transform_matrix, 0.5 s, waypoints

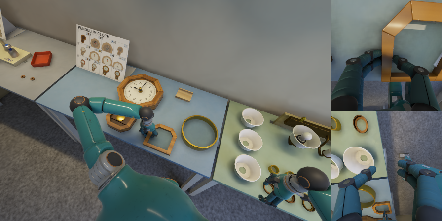R 353 -349 202, 0 0 -100, -100 -4 0, 47, tips 0 -33 145, 12 32 146, -12 32 146. L 379 263 20, 2 -5 -100, 15 -99 5, 23, tips 0 21 145, 12 -19 147, -12 -20 147. Base. Camera 31 14 907, 52 23 -82, 50 -86 7
right matrix: 0.038 -0.999 -0.001 0.353 -0.999 -0.038 0.000 -0.349 0.000 0.001 -1.000 0.202; gripper: 0.047; thumb: 0.000 -0.033 0.145; index: 0.012 0.032 0.146; middle: -0.012 0.032 0.146
left matrix: 0.989 0.145 0.020 0.379 0.146 -0.988 -0.047 0.263 0.013 0.049 -0.999 0.020; gripper: 0.023; thumb: 0.000 0.021 0.145; index: 0.012 -0.019 0.147; middle: -0.012 -0.020 0.147
base: 0.000 0.000 0.000

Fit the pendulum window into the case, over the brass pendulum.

right matrix: 0.039 -0.999 -0.001 0.354 -0.999 -0.039 0.000 -0.349 0.000 0.001 -1.000 0.202; thumb: 0.000 -0.032 0.145; index: 0.012 0.031 0.146
left matrix: 0.989 0.145 0.020 0.379 0.146 -0.988 -0.047 0.263 0.013 0.049 -0.999 0.024; gripper: 0.003; thumb: 0.000 -0.012 0.129; index: 0.012 0.009 0.134; middle: -0.012 0.007 0.136
